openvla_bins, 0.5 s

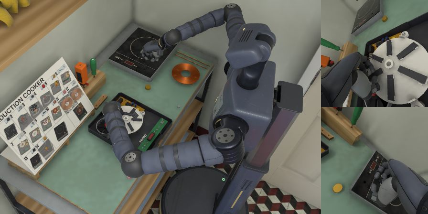R -57 -239 1815, -8 61 79, -91 -38 19, 7, tips 18 31 106, 18 63 108, 6 43 74, -10 40 66, -21 39 60. L -220 54 1680, -19 60 78, -6 79 -62, 3, tips 17 -34 106, 18 -59 108, 7 -45 63, -10 -43 56, -22 -41 51. Base. Camera 2253, 8 -61 -79

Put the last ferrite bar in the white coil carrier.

128 128 128 128 128 128 18 128 128 128 128 128 128 128 128 128 128 128 128 128 128 128 127 133 125 128 128 128 19 127 133 129 126 122 130 128 128 128 128 128 128 128 128 128 128 128 128
